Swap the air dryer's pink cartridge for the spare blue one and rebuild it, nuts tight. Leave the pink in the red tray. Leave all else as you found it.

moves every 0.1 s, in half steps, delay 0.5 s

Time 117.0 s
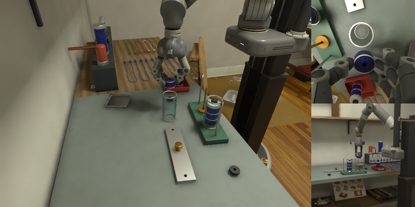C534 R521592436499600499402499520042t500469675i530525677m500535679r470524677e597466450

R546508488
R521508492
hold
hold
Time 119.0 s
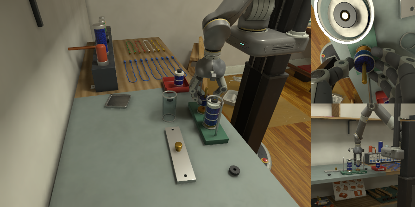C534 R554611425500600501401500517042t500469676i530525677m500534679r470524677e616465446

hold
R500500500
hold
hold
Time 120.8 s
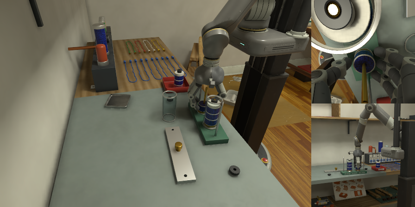C534 R554616425500600500401500517057t500461676i530534678m500542679r470534678e612469442

R500476500
R501450502
R498416507500504500500
R495392514500508500500
R488386532500512500500
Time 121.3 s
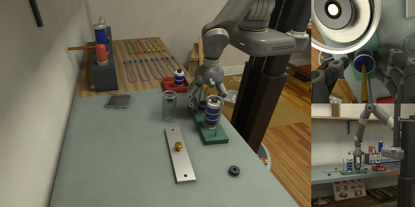C534 R554616425500600500401500517061t500457676i530541678m500542678r470541678e612469442

R482398555502514499500e525450570
R472430580502518499500e507462558
R465466601502522499500e489474544
R460504614502524499500e469488525
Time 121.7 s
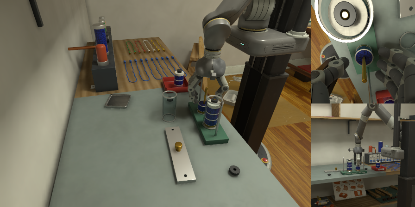C534 R554606426500600500402500518061t500457676i530541678m500541678r470541678e617463448

R457532619502524499500e453502504
R457548619502524499500e440512491
R459554619502524499500e428520488
R460554612500524500500e423524490
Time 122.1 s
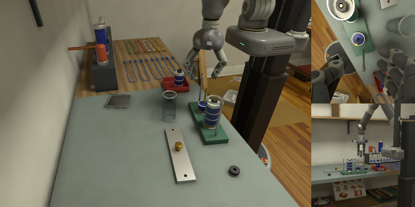C534 R550584437499600499404499529061t500457676i530541678m500541678r470541678e621451463

R463552603501522502500
R474544580501516502500
R483532552501512502500
R491518527
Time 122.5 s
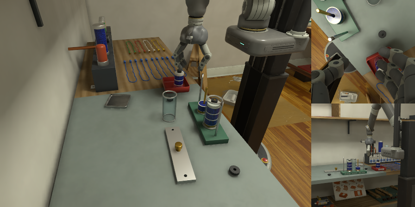C534 R541589463500600500411500546061t500457676i530541678m500541678r470541678e611451466

hold
hold
hold
R500500500
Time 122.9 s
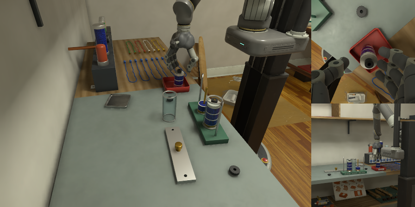C534 R534601485500600499419501559061t500457676i530541678m500541678r470542678e594456466

R500510500
R502534499
R502554499
R500562500502502499500
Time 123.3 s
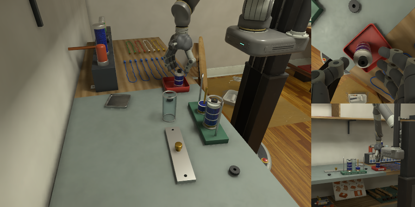C534 R533603488500600500421500561061t500457676i530541678m500541678r470542678e591457466

R500554500
R500538500
R500522500
hold
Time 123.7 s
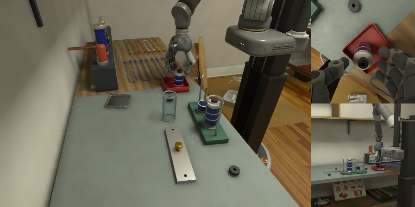C534 R533607488500600500421500561061t500457676i530541678m500541678r470542678e588459465

R500502500
hold
hold
Rt500507500i500493500m500494500r500493500
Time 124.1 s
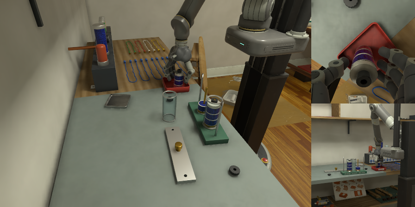C534 R533618488500600501422500562061t500457676i530541678m500541678r470542678e580466462

Rt500512500i500488500m500488500r500488500
Rt500512500i500488500m500488500r500488500
Rt500507500i500495500m500494500r500494500
Rt500501499i500501500m500501500r500501500
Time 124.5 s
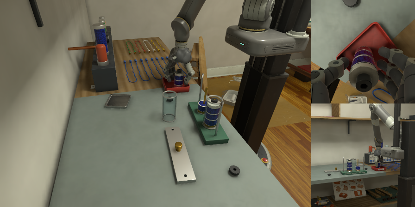C534 R533620488500600501422500562061t500457676i530541678m500541678r470542678e578466463

Rt500505498i500501499m500498499r500501499
Rt500510497i500498499m500495499r500498499
Rt500509497m500494498
R500490500500498500500t500510497i500495499m500491498r500495499
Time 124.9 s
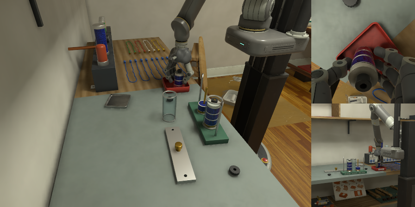C534 R533620488500600501422500562044t500466676i530530678m500533678r470530678e578466463

R499468498500494500500t500509498m500489498
R499444488500490500500t500508499
R499420467500480500500i500498500m500488498r500498500e569460504
R500408440499472498500m500487497e583458502
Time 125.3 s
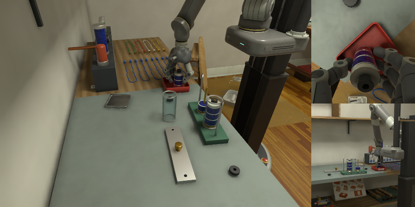C534 R533620488500600501422499562043t500468675i530530677m500535678r470530677e579466463

R502410415499470498500t500508498i500498500m500486497r500498500
R508420398502468499500
R516430390502466499500
R527438385499466498500
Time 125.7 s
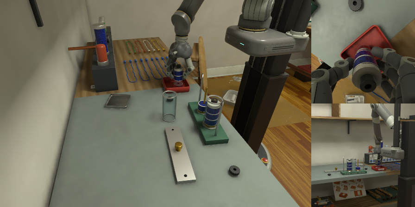C534 R533611486499600500418499557042t500470675i530526676m500536678r470526676e584462464

R537444384499466498500
R546454386500468500500e552492502
R559466389500468500500e547496498
R564486400499470498500e536500495
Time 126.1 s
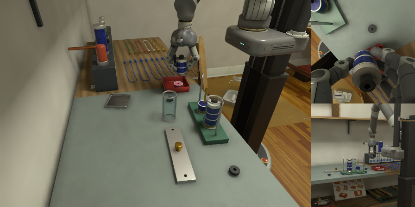C534 R534592467499600500407499536042t500470675i530524676m500535678r470524676e602453465

R557512420499474498500e523508484
R544534447499478498500e512514474
R525544470498484501500
R510540489498490501500
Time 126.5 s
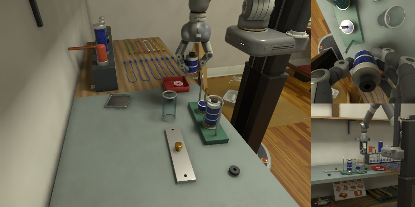C534 R542580442499600500401499511042t500470675i530524676m500535678r470524676e615450467

R502520499
R499504502498498499500
hold
hold
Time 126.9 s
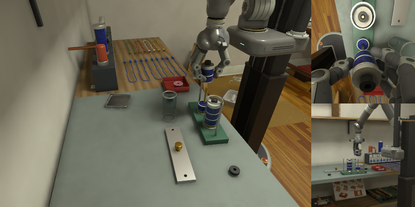C534 R554584426500600501400500492042t500470675i530523676m500535678r470524676e621452463

R501504502501500504500
R501508504502500506500
R502512501502500506500
R500514500501500504500
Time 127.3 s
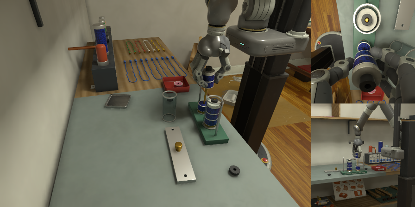C534 R554588425500600500401500488042t500470675i530523676m500535678r470524676e620454460

R500518500
R501522502
R501532502
R500540500
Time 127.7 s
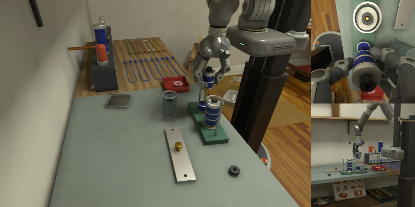C534 R555589426497600501401498488042t500470675i530523676m500535678r470524676e620454460

R500544500
R501542502501500502500
R501532502
R502524499
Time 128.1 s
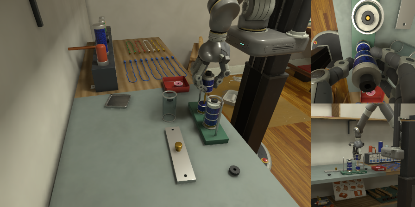C534 R555594426496600501401497488042t500470675i530523676m500535678r470524676e620455458

R500520500
R500520500
R500520500
R500518500
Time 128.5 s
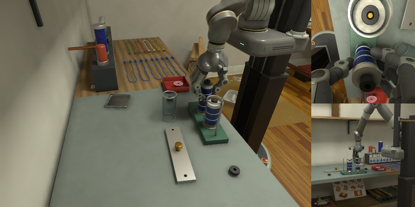C534 R555604426496600502401496488042t500470675i530523676m500535678r470524676e617460452

R501510502
hold
hold
R500500500i500499500m500485496
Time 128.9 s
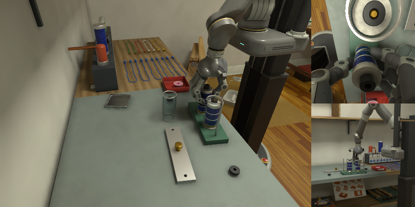C534 R555609426496600502401496488042t500470675i530523676m500535678r470524676e615462449

R500500500499500498500t500506499m500489498
R498500501498500494500t500502500i500500501m500496500
R498498501498500492500t500499500i500501500m500501500r500501500
Rt500498500i500503500m500502500r500502500
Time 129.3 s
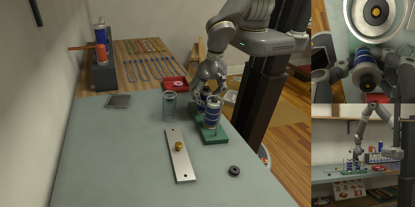C534 R555611426496600502401496488042t500470675i530523676m500535678r470524676e614464448

R500496500499500498500t500497500i500504500m500503500r500504500
R500474500t500496500i500505500m500504500r500505500
R500448500t500488500i500516501m500511500r500515501e523474525
R500428500t500486500i500518501m500511499r500518501e530466535
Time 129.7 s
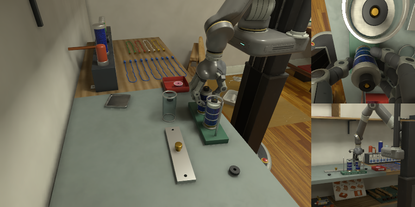C534 R554611426498600501401498488043t500469676i530523677m500536679r470524676e612464448

R496420501i500515501m500506499e527466540
R472432497m500500499
R443452495m500498500r500503500
R409480491
